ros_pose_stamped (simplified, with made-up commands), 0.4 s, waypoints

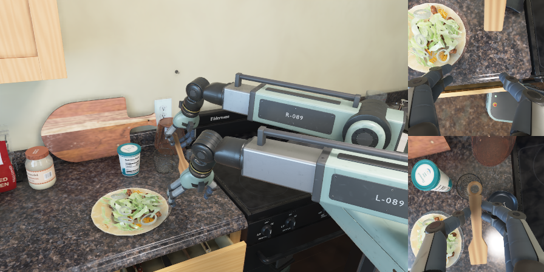R 444 -593 156, 19 -35 -92, -98 -17 -14, 17, tips 0 -17 145, 12 17 146, -12 17 147. L 459 -316 120, 6 -42 -91, -100 -6 -3, 85, tips 0 52 145, 12 -51 147, -12 -50 146. Camera 640 440 707, -24 -86 -45, -97 25 5
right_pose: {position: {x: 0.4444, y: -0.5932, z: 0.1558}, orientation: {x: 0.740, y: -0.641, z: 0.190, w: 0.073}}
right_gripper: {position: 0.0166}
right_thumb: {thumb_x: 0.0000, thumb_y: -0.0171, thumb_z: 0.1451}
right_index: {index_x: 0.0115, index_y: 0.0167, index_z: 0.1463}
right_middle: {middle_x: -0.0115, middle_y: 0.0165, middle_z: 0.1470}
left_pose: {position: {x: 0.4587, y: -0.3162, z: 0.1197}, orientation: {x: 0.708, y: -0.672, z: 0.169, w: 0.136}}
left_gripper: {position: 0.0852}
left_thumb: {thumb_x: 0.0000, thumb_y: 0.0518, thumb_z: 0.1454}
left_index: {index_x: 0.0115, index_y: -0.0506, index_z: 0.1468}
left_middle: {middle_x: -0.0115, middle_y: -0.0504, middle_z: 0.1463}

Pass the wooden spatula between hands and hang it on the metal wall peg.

right_pose: {position: {x: 0.5063, y: -0.5932, z: 0.1759}, orientation: {x: 0.787, y: -0.538, z: 0.300, w: 0.012}}
right_gripper: {position: 0.0018}
right_thumb: {thumb_x: 0.0000, thumb_y: -0.0015, thumb_z: 0.1384}
right_index: {index_x: 0.0115, index_y: 0.0049, index_z: 0.1424}
right_middle: {middle_x: -0.0115, middle_y: 0.0025, middle_z: 0.1419}
left_pose: {position: {x: 0.4960, y: -0.2636, z: 0.1299}, orientation: {x: 0.739, y: -0.637, z: 0.180, w: 0.124}}
left_gripper: {position: 0.0859}
left_thumb: {thumb_x: 0.0000, thumb_y: 0.0520, thumb_z: 0.1453}
left_index: {index_x: 0.0115, index_y: -0.0510, index_z: 0.1468}
left_middle: {middle_x: -0.0115, middle_y: -0.0508, middle_z: 0.1463}
